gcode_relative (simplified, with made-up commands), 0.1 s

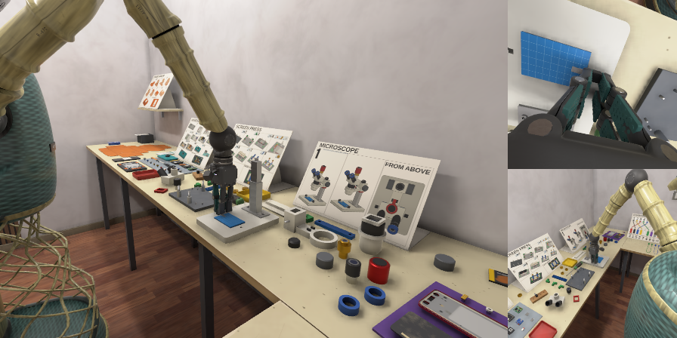R 712 -306 44, -1 0 -100, -29 96 0, 13. Base. Camera 461 -1110 393, 40 88 -25, 91 -41 2

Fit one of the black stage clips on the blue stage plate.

G91 G1 X0.2 Y-0.3 Z1.2 A0.0 B0.0 C0.0 S24.2
